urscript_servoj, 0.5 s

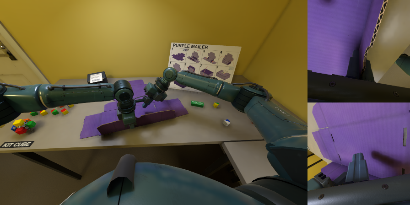R joints 71 37 -75 89 103 -65 40, 501 -55 55, -3 63 -77, 5 -77 -63, 0. L joints 90 19 -100 101 88 -80 -5, 409 22 23, 0 0 -100, -100 -5 0, 3. Torso joints 292. Base. Head -13 43. Camera 110 -18 445, 71 -16 -69, -22 -98 0
servoj([1.2358, 0.6490, -1.3090, 1.5485, 1.8048, -1.1341, 0.6948]) # right
rq_move(255) # right
servoj([1.5655, 0.3370, -1.7431, 1.7679, 1.5284, -1.3994, -0.0838]) # left
rq_move(249) # left
set_torso([0.292])
set_base([0.000, 0.000, 0.0000])
set_head([-0.2197, 0.7586])

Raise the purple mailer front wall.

servoj([1.2322, 0.6635, -1.3124, 1.5755, 1.7865, -1.1126, 0.7373]) # right
servoj([1.5481, 0.3384, -1.7554, 1.7521, 1.5214, -1.3874, -0.1321]) # left
rq_move(255) # left
set_base([0.000, 0.000, -0.0001])
